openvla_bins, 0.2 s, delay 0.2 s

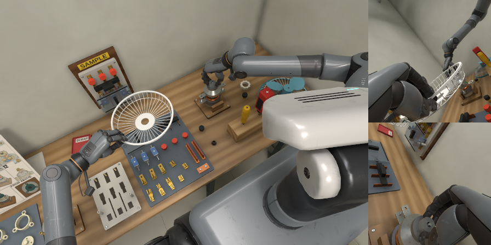R 121 -171 974, 9 50 86, -90 -33 29, 21, tips 16 27 123, 25 66 125, 6 63 125, -14 42 56. L -216 63 793, 50 -12 86, -40 84 35, 0, tips 17 -42 123, 24 -54 124, 6 -51 124, -14 -43 57. Base. Camera 928, -9 -49 -87

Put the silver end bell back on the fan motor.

129 131 134 128 129 130 18 128 128 128 128 128 128 128 128 128 128 128 128 128 128 128 128 128 128 2 128 128 128 128 128 128 128 128 128 128 128 128 128 128 128
